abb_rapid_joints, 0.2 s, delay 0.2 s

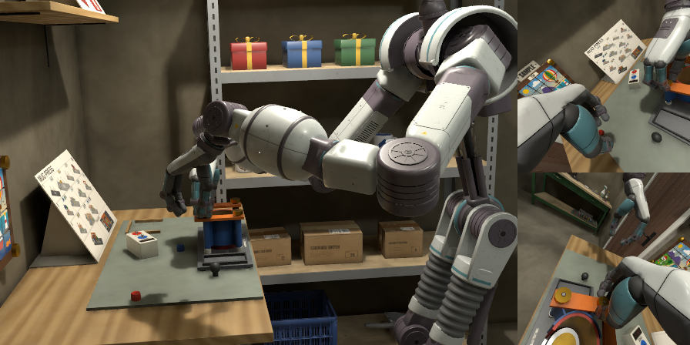R joints 44 16 -23 97 54 -88 -37, 680 -33 150, 2 3 -100, 33 94 4, 18, tips 22 39 152, 34 76 154, 8 79 154. L joints 62 49 -51 106 54 -68 21, 716 193 219, 0 0 -100, -90 44 0, 34, tips 21 -31 153, 34 -86 154, 9 -85 154. Torso joints 546. Base. Camera 656 1652 623, -7 -97 -22, -100 8 -3
T_ROB_R: MoveAbsJ [43.9,16.1,-23.4,96.8,54.3,-88.0,-36.7], vmax, fine, tool0;
T_ROB_R: g_MoveTo 17.9;
T_ROB_R: Set_thumb [21.9,38.9,152.3];
T_ROB_R: Set_index [33.7,75.6,154.3];
T_ROB_R: Set_middle [8.1,78.7,153.8];
T_ROB_L: MoveAbsJ [62.1,48.6,-51.2,106.3,53.8,-67.8,21.4], vmax, fine, tool0;
T_ROB_L: g_MoveTo 33.9;
T_ROB_L: Set_thumb [21.2,-31.0,153.5];
T_ROB_L: Set_index [34.0,-85.6,154.4];
T_ROB_L: Set_middle [9.0,-85.1,154.4];
Set_torso [545.6];
Set_base [0.0,0.0,0.0];

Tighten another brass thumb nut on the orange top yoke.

T_ROB_R: MoveAbsJ [38.9,14.1,-22.0,104.0,37.8,-84.8,-16.2], vmax, fine, tool0;
T_ROB_R: g_MoveTo 2.0;
T_ROB_R: Set_thumb [24.4,68.1,140.8];
T_ROB_R: Set_index [31.8,61.1,148.9];
T_ROB_R: Set_middle [7.6,63.7,147.8];
T_ROB_L: MoveAbsJ [62.1,48.5,-51.3,106.0,53.8,-67.8,21.3], vmax, fine, tool0;
T_ROB_L: g_MoveTo 34.2;
T_ROB_L: Set_thumb [21.4,-31.1,153.5];
T_ROB_L: Set_middle [9.1,-85.0,154.4];
Set_base [0.0,-0.1,0.0];
